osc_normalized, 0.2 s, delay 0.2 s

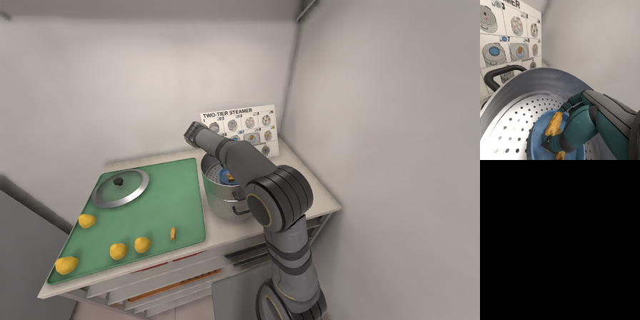R 496 40 182, 16 1 -99, 3 -100 0, 29, tips 13 11 104, 13 68 105, 6 37 56. Base. Camera 21 136 618, 73 -21 -65, -27 -96 0

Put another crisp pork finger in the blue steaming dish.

[-0.006, -0.002, -0.059, 0.000, 0.000, 0.000, 0.66, 0.000, 0.000, 0.000, 0.000, 0.000, 0.000, 0.000, 0.000, 0.000, 0.000, 0.000, 0.000]
